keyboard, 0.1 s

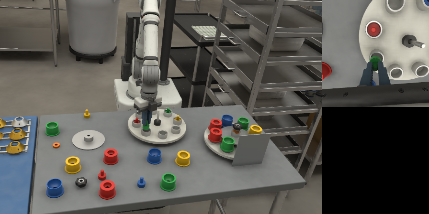R 15 813 1203, 0 100 0, 81 0 59, 11. Base. Camera 912, 5 52 85, 100 -10 0

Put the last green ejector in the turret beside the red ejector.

> w1 x11
